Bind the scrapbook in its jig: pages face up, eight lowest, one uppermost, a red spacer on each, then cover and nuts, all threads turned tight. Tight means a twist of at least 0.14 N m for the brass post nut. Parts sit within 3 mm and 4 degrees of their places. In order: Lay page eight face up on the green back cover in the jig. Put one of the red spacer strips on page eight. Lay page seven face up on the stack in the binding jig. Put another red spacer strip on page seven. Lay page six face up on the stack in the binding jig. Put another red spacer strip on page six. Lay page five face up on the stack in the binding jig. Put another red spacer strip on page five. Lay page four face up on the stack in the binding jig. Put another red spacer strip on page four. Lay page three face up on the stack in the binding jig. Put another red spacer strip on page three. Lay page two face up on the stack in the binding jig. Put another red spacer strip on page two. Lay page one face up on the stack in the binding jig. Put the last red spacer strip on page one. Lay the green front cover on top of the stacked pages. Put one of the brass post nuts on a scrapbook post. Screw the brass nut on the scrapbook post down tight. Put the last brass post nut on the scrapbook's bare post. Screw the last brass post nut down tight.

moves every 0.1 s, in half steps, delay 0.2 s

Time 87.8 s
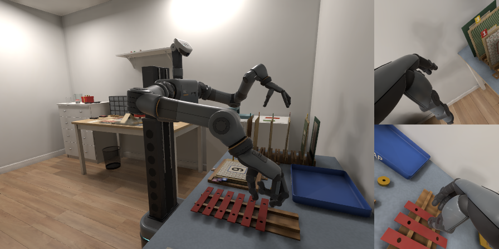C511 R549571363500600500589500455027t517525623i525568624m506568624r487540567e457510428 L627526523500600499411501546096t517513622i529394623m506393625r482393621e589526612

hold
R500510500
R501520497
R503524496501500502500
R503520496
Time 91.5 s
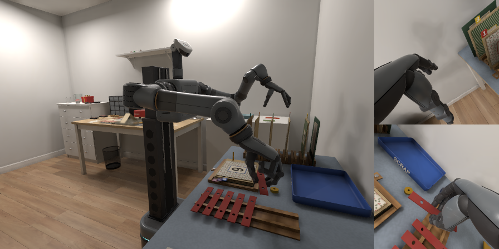C511 R553563382500600499598500481016t517531623i525563624m506563624r487541559e452503429 L627526523500600499411501546096t517513622i529394623m506393625r482393621e589526611

R511498613502462499500m500495498r500501499
R510500610502462499500
R511500605502462499500
R509500596501460502500
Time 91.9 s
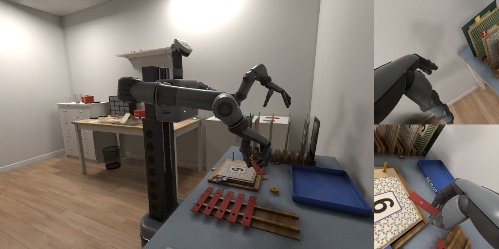C511 R555562405500600499600500509016t517531623i525563624m506563624r487542557e449500430 L627526523500600499411501546096t517513622i529394623m506393625r482393621e589526612

R508500590501460502500e512502496
R510498585502462499500e512504496
R508500581502462499500e513516495
R506500573502460499500
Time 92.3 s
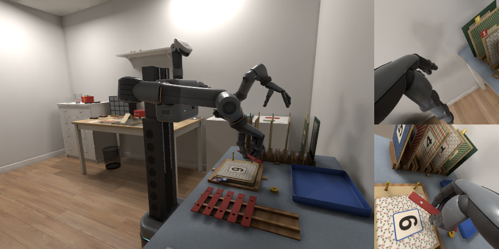C511 R557562423499600499594501534016t517531623i525563624m506563624r487542557e449500430 L627526523500600499411501546096t517513622i529394623m506393625r482393621e589526612

R504500565503462501500
R505500558501462502500
R506498551500462500500
R505500545502462499500
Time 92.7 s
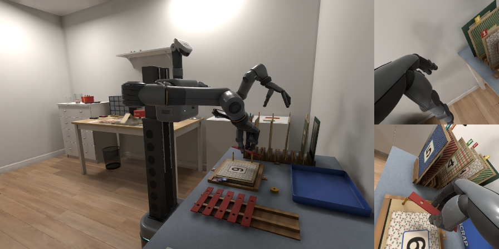C511 R559562440499600500578501562016t517531623i525563624m506563624r487542557e454505428 L627526523500600499411501546096t517513622i529394623m506393625r482393621e589526612

R506502542502462499500
R503506537500462500500
R502508530500466500500
R501508520501474502500
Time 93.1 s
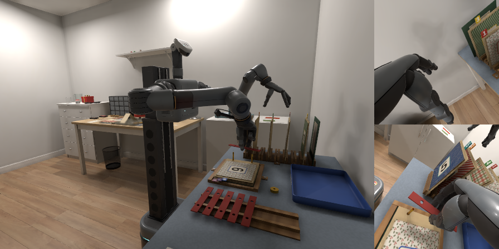C511 R560563449500600500557500582016t517531623i525563624m506563624r487542557e461512428 L627526523500600499411501546096t517513622i529394623m506393625r482393621e589526612

R501506511500484500500
R500502504500492500500
hold
hold
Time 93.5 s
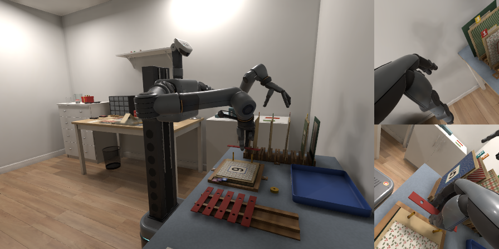C511 R560564452500600500546500589016t517531623i525563624m506563624r487542557e464514428 L627526523500600499411501546096t517513622i529394623m506393625r482393621e589526612

R500500500
hold
R498502496
R497504495
R496506493500498500500
R496506493
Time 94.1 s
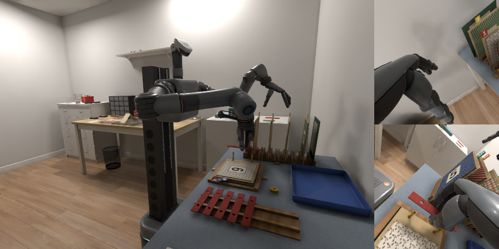C511 R560565451499600500545500589016t517531623i525563624m506563624r487542557e464515428 L627526523500600499411501546096t517513622i529394623m506393625r482393621e589526612

R496506493497498499500
R498506492
R496506493
R495506491498498501500
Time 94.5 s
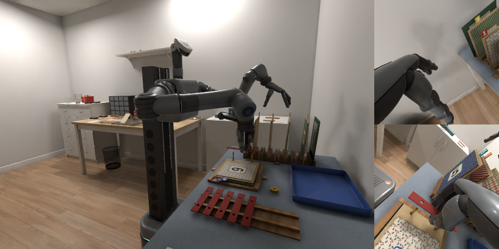C511 R560566449500600499544501590016t517531623i525563624m506563624r487542557e464515428 L627526523500600499411501546096t517513622i529394623m506393625r482393621e589526612

R496506493
R499506494
R498506496498498501500
R498508496
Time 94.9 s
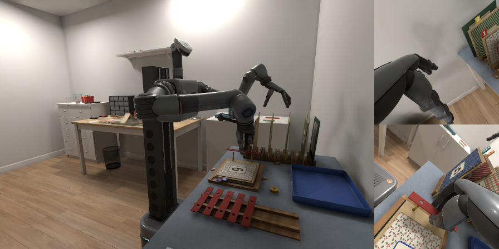C511 R559567448499600498543502590016t517531623i525563624m506563624r487542557e464515428 L627526523500600499411501546096t517513622i529394623m506393625r482393621e589526612

R499510498496500502500
R500510500495500503500
R501510502
R501510502496500502500
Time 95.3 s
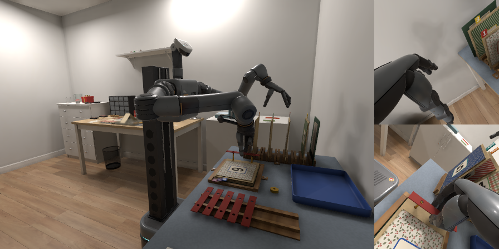C511 R559569447498600496542505590016t517531623i525563624m506563624r487542557e464516428 L627526523500600499411501546096t517513622i529394623m506393625r482393621e589526612

R500510500496500502500t501510497m500494497r500501499
R500510500494500501500
R499512503
R499510503496500502500
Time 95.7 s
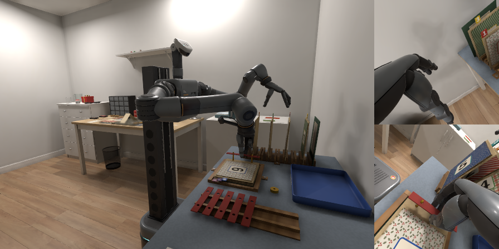C511 R559572447497600492542508590016t517531623i525563624m506563624r486543556e465516428 L627526523500600499411501546096t517513622i529394623m506393625r482393621e589526612

R500510500496500502500
R502510499496500502500
R501510502496500502500
R500510500495500503500
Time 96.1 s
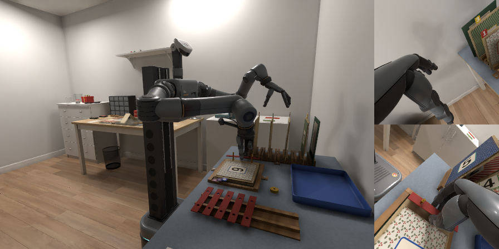C511 R559574447496599490542511590016t517531623i525563624m506563623r486543556e466517428 L627526523500600499411501546096t517513622i529394623m506393625r482393621e589526612

R500508500
R500504500
R500502500
hold
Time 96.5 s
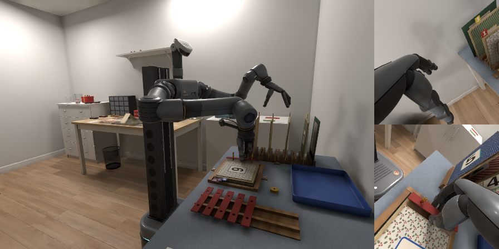C511 R559576447494599488542514590016t517531623i525563624m506563623r486543556e467518428 L627526523500600499411501546096t517513622i529394623m506393625r482393621e589526612

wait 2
Rt500505499i500497500m500497499
Rt500501500i500499500m500499500
Rt500499500i500501500m500501500
Rt500499500i500502500m500502500
Rt500498500i500503500m500502500
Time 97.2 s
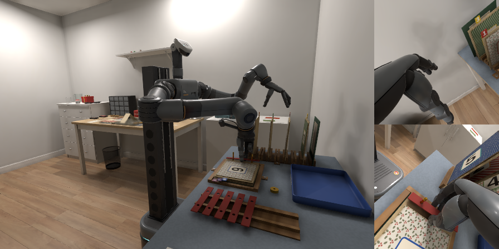C511 R559576447494599488542514590018t517530623i525564624m506563624r486543556e466518428 L627526523500600499411501546096t517513622i529394623m506393625r482393621e589526612

Rm500502500
Ri500501500
Rt500498500i500501500m500502500r500498504
Rt500498500i500501500r500497506
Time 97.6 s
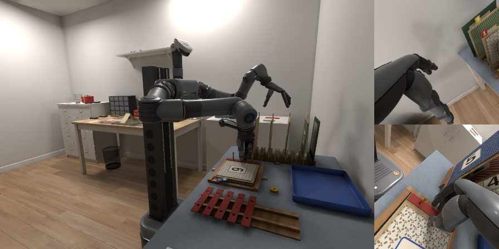C511 R559576447494599488542514590022t516528623i525567624m506566624r486543556e466518428 L627526523500600499411501546096t517513622i529394623m506393625r482393621e589526612

Rt500498500m500502501r500498507
Rt500498500i500501500r500499506
Rr500500504
Rr500500503
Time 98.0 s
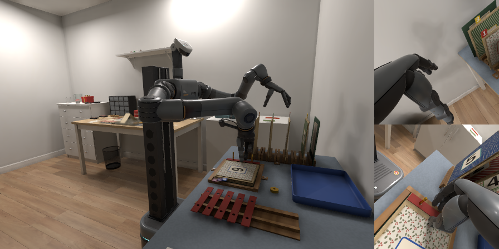C511 R559576447494599488542514590026t516526623i525568624m506568625r487540564e466518428 L627526523500600499411501546096t517513622i529394623m506393625r482393621e589526612

hold
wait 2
R500490500500502500500
R500474500500504500500e496482497
R500460500500512500500t500504500i500496500m500495500
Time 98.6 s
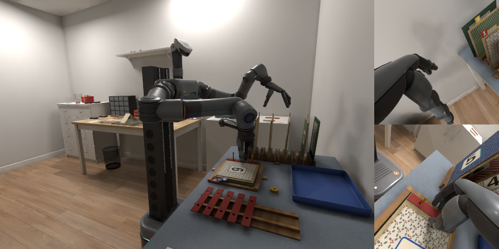C511 R559576447494599488542514590027t516525623i525568624m506568625r487540567e466517428 L627526523500600499411501546096t517513622i529394623m506393625r482393621e589526612

R498452501499522498500
R498452501501528497500t500504500i500496500
R500454500501534497500t501501500i500499500
R500454500501538497500t501505499i500498499m500497499r500500499
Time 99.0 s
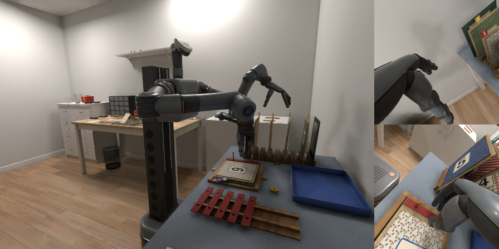C511 R559568447494599488550514585021t516528623i525565625m506565625r487540567e464513427 L627527523500600499411501546096t517513622i529394623m506393625r482393621e589526612

R500454500503538496500t500499500i500501500m500499500r500500501
R500454500503536496500t500503499i500498500m500498499r500500499
R500454500501538497500t500507498i500496499m500496498r500500497
R500454500501538497500t501511497i500494499m500495498r500500497
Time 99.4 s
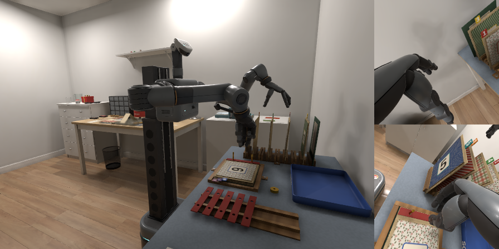C511 R559558447493599491571511569015t517531623i525563624m506562624r487540566e458506428 L627526523500600499411501546096t517513622i529394623m506393625r482393621e589526612

R500454500500536496500t500497501i500501500m500502501r500500501
R499454498500536496500t500498501i500501501m500502501r500500501
R500454500503538496500t499493502i500504501m500505501r500500502
R500456500503538496500i500502501m500503501
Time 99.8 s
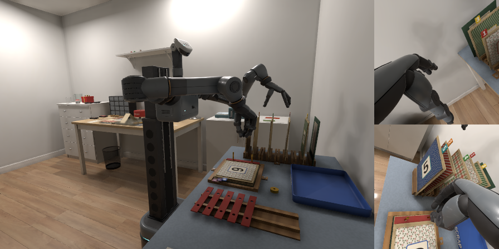C511 R559547447494600493589509544009t517535622i525561624m506560623r487540565e452496429 L627526523500600499411501546096t517513622i529394623m506393625r482393621e589526612

R500454500501538497500t500497501m500502501r500500501
R501454502501538497500
R503454505501538497500
R507452514501536497500
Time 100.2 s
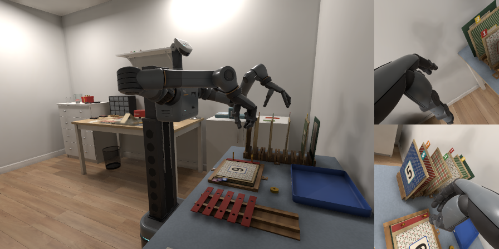C511 R559537447495600496598506517017t517531623i525563625m506563625r487540566e449490431 L627526523500600499411501546096t517513622i529394623m506393625r482393621e589526612

R514450527500536496500
R523456544500536496500
R531464560501536497500
R539478575501532497500e600542480
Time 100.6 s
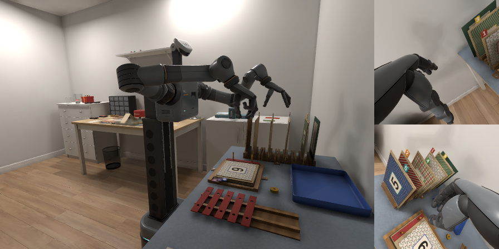C511 R561527452497600497599503490017t517530623i525563625m506563625r487540566e453492430 L627526523500600499411501546096t517513622i529394623m506393625r482393621e589526612

R545494587501528497500
R545504592501526497500
R543508588501524497500
R536508574501520497500
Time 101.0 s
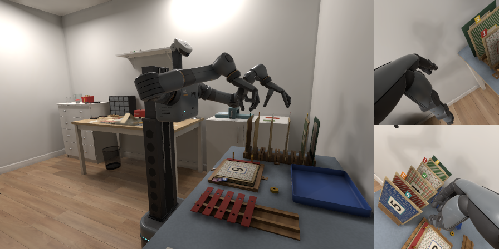C511 R570523468498600499594501467017t517530623i525563625m506563625r487540566e478501427 L627526523500600499411501546096t517513622i529394623m506393625r482393621e589526612

R526508554501514497500
R515504528500508500500
R505502509500502500500
hold
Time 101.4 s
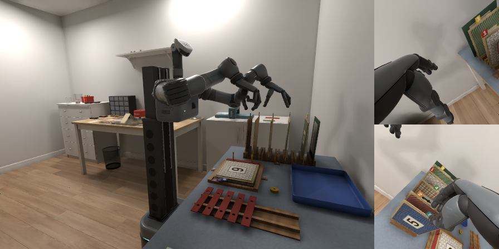C511 R577525482500600499589500455017t517530623i525563625m506563625r487540566e493503430 L627527524500600499411501546096t517513622i529394623m506393625r482393621e589526612

hold
hold
R500512500
R500524500503498501500
